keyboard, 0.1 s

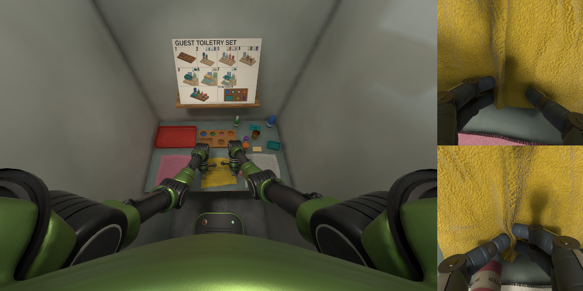R 98 990 360, 0 100 0, -2 0 100, 1, tips 0 -8 142, 12 10 144, -12 10 145. L -97 989 348, 0 100 4, 2 4 -100, 37, tips 0 28 145, 12 -27 146, -12 -27 146. Base. Head 0 60. Camera 1808, 0 87 50, 100 0 0

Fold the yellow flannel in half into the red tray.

R> x1 L> x24 thumb 0 -7 -3 index 0 6 -2 middle 0 5 -2
